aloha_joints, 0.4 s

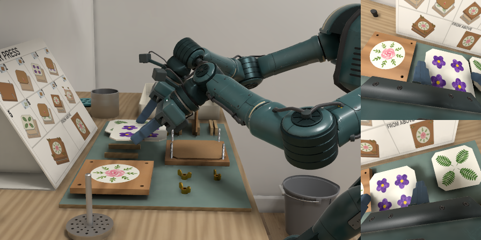R joints 65 14 -58 81 -147 88 52, 624 -64 77, 56 -1 -83, -1 -100 1, 0. L joints 65 25 -70 94 -158 78 65, 622 86 77, 76 1 -65, 1 -100 -1, 0. Torso joints 311. Base. Camera 530 1040 392, 0 -96 -27, -100 0 2
[1.127, 0.429, -1.222, 1.646, -2.749, 1.357, 1.138, 0.00, 1.127, 0.248, -1.021, 1.419, -2.573, 1.538, 0.901, 0.00, 0.311, 0.000, 0.000, 0.000]

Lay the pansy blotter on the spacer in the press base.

[1.074, 0.522, -1.230, 1.983, -2.777, 1.557, 1.250, 0.00, 1.142, 0.374, -1.138, 1.780, -2.487, 1.676, 1.142, 0.00, 0.310, 0.000, 0.000, 0.000]
